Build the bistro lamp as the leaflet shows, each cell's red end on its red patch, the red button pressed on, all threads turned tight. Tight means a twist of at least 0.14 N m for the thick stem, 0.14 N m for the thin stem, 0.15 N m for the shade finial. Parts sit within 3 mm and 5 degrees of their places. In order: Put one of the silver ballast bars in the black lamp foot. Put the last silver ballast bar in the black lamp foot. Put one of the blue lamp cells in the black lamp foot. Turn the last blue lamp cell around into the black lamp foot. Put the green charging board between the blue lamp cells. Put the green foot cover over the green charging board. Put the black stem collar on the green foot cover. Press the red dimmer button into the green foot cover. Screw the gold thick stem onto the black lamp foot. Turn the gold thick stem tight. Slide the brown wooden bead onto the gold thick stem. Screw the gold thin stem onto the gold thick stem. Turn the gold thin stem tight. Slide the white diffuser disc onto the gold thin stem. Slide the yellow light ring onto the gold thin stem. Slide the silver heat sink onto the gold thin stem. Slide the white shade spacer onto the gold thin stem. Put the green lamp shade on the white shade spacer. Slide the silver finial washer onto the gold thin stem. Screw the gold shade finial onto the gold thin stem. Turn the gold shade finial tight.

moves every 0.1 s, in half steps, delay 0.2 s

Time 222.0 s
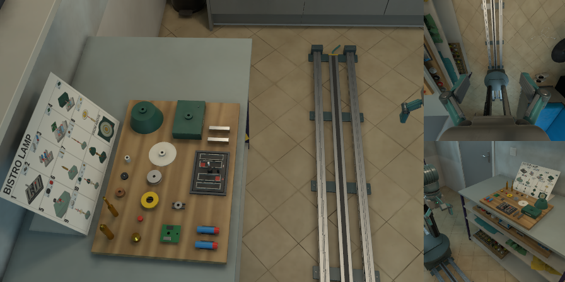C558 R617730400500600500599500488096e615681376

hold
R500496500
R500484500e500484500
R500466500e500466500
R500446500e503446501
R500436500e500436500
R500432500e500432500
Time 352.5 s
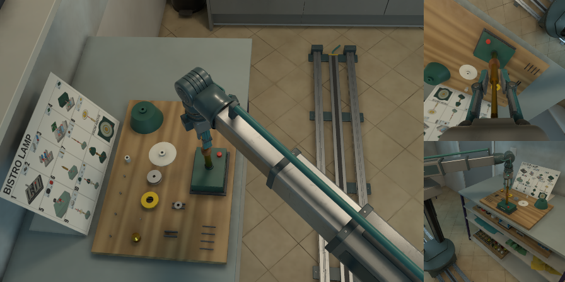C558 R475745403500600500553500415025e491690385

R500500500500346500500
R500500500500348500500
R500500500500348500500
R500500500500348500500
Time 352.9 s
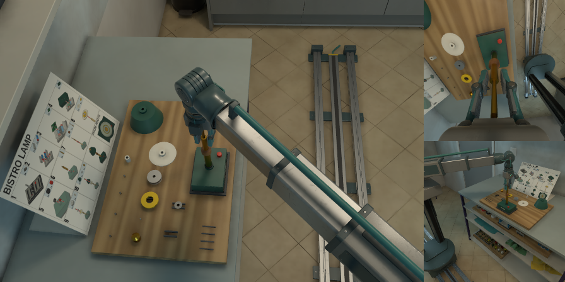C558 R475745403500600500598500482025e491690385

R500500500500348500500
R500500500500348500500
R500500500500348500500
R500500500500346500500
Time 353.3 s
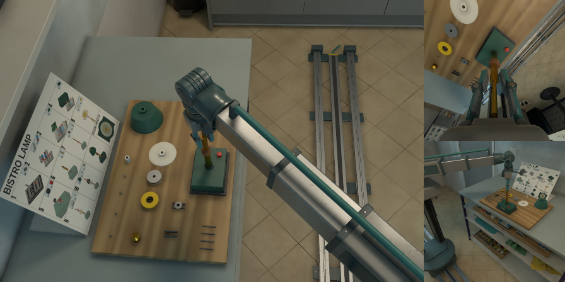C558 R475745403500600500580500560025e492690385

R500500500500346500500
R500500500500346500500
R500500500500348500500
R500500500500348500500
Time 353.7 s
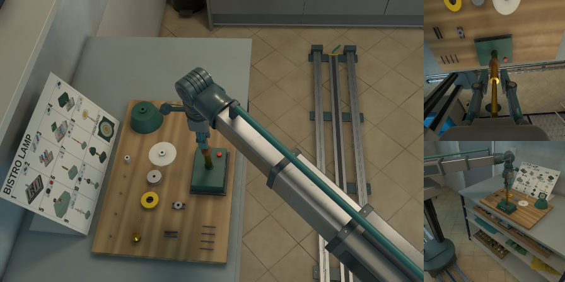C558 R475745403500600500509500600025e492690385

R500500500500348500500
R500500500500348500500
R500500500500348500500
R500500500500348500500
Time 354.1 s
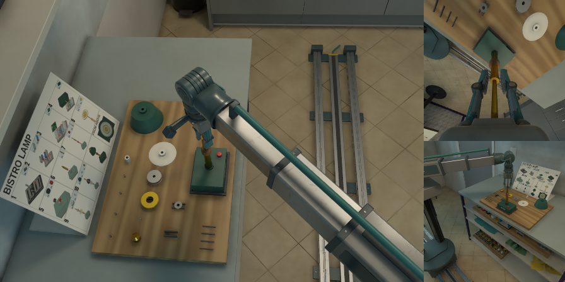C558 R475745403500600500432500574025e492690385

R500500500500348500500
R500500500500354500483
R500500500500388500500
R500500500500430500500
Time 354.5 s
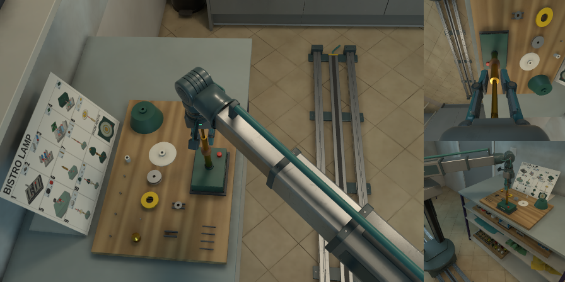C558 R475745403500600500400500500025e491690385

R500500500500466500500
hold
hold
hold
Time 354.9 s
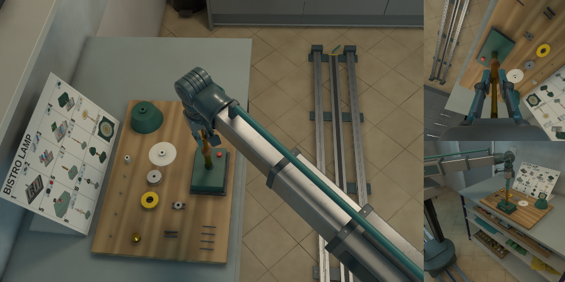C558 R475745403500600500412500453016e491690385

hold
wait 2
R500500500500546500500
R500500500500592500500
R500500500500630500500
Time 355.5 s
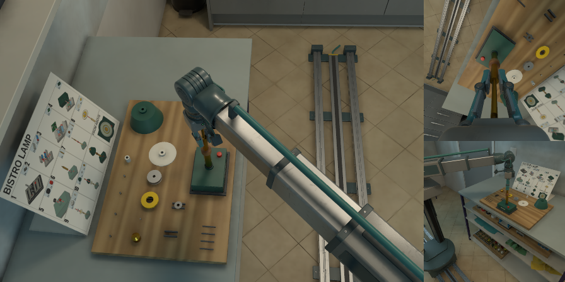C558 R475745403500600500413500451016e491690385

R500500500500644500500
R500500500500650500500
R500500500500652500500
R500500500500652500500
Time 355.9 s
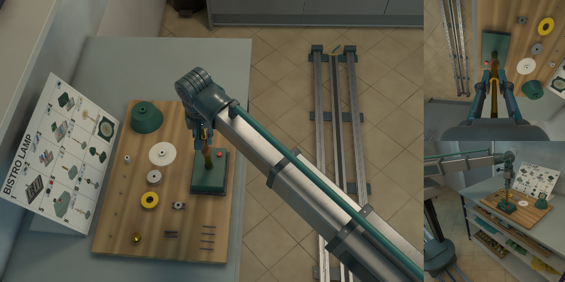C558 R475745403500600500400500506016e491690385

R500500500500652500500
R500500500500652500500
R500500500500654500500
R500500500500654500500
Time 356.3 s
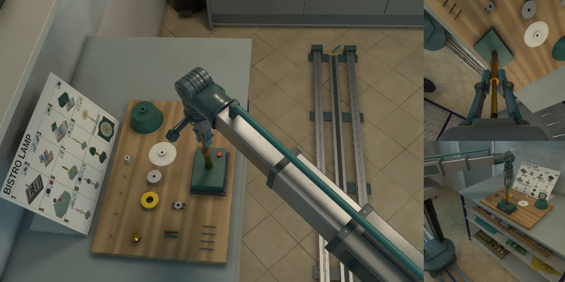C558 R475745403500600500436500577016e492690385

R500500500500654500500
R500500500500652500500
R500500500500652500500
R500500500500652500500
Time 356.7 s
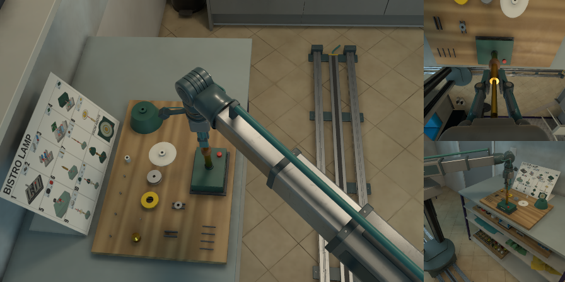C558 R475745403500600500515500599016e492690385

R500500500500652500500
R500500500500652500500
R500500500500654500500
R500500500500654500500
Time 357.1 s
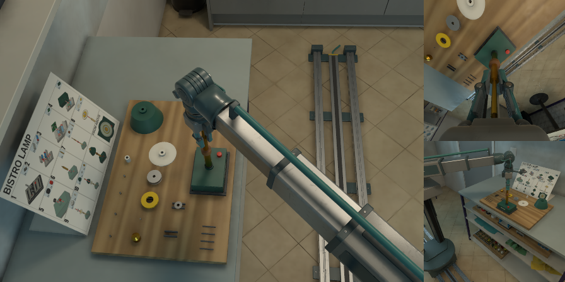C558 R475745403500600500583500556016e492690385

R500500500500654500500
R500500500500652500500
R500500500500652500500
R500500500500652500500
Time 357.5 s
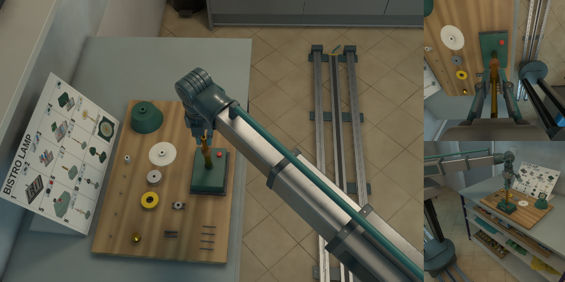C558 R475745403500600500597500476016e491690385

R500500500500652500500
R500500500500652500500
R500500500500652500500
R500500500500654500500
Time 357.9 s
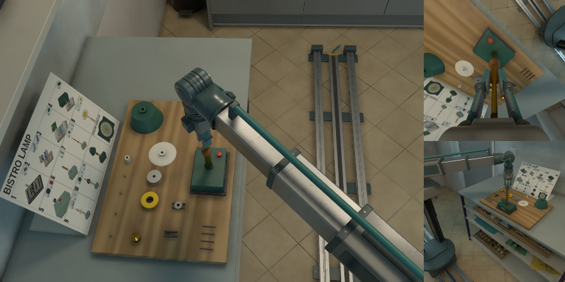C558 R475745403500600500548500412016e491690385

R500500500500646500510
R500500500500612500509
R500500500500570500500
R500500500500534500500
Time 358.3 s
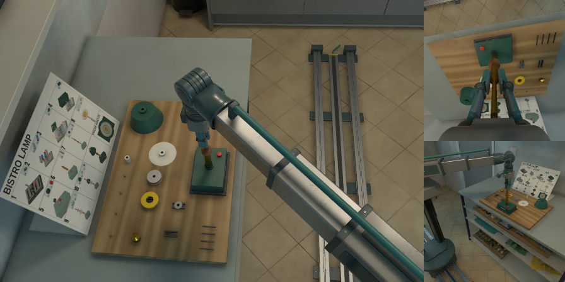C558 R475745403500600500468500405016e491691385

hold
hold
hold
hold
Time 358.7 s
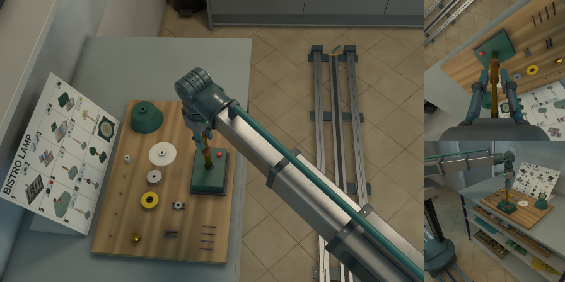C558 R475745403500600500441500419025e491691385

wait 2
R500500500500454500500
R500500500500408500500
R500500500500370500500
R500500500500354500500
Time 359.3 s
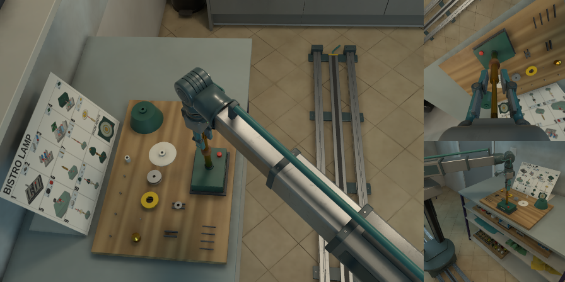C558 R475745403500600500450500414025e491691385

R500500500500350500500
R500500500500348500500
R500500500500348500500
R500500500500348500500
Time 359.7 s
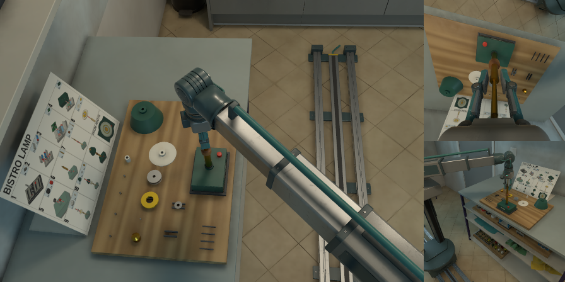C558 R475745403500600500524500403025e491691385

R500500500500348500500
R500500500500348500500
R500500500500346500500
R500500500500346500500
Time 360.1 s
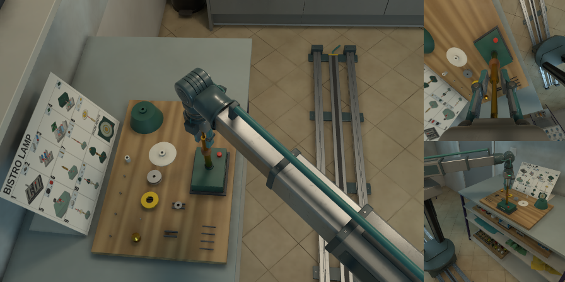C558 R475745403500600500588500453025e491691385

R500500500499346498500
R500500500499348498500
R500500500500348500500
R500500500500348500500
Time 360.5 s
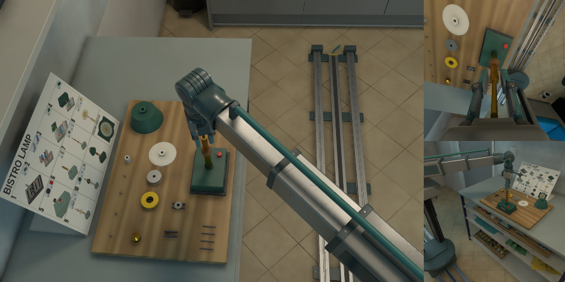C558 R475745403500600500594500534025e492691385

R500500500500348500500
R500500500500348500500
R500500500500348500500
R500500500500346500500
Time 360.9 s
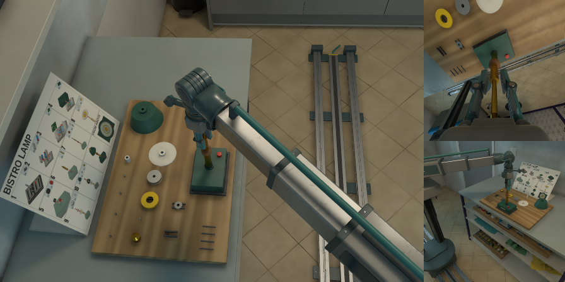C558 R475745403500600500539500592025e492691385

R500500500500346500500
R500500500500346500500
R500500500500348500500
R500500500500348500500
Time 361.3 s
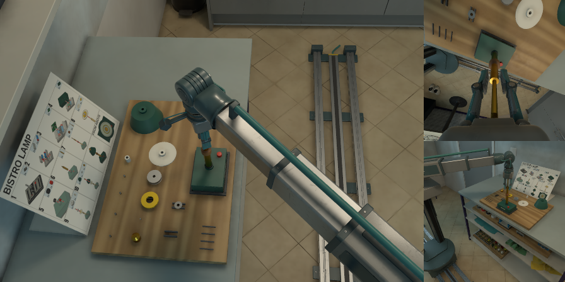C558 R475745403500600500458500591025e492691385

R500500500500348500500
R500500500500348500500
R500500500500348500500
R500500500500354500483
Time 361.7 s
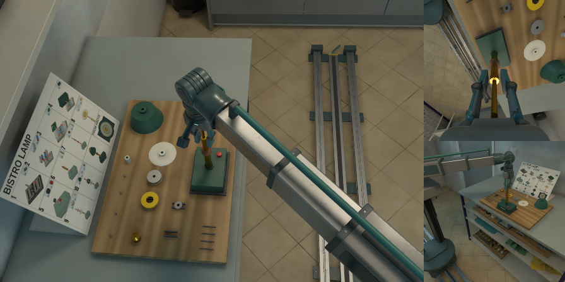C558 R475745403500600500405500530025e491691385

R500500500500388500500
R500500500500430500500
R500500500500466500500
hold
